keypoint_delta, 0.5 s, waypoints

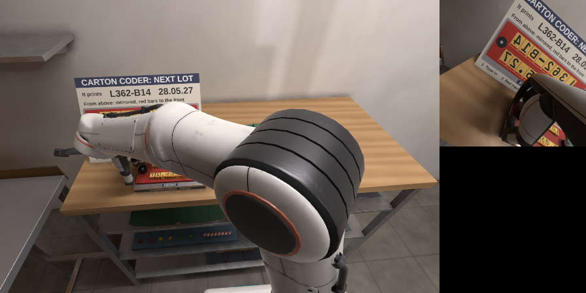R -281 557 466, 0 100 -5, -8 5 100, 20, tips 24 38 155, 24 95 156, 9 62 105, -14 57 94, -30 56 84. Base. Camera 592, 0 68 73, 100 0 0

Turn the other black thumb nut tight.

R534499518499500504499499495t500501499i500500500m500500500r500500500l500500500 B500500500
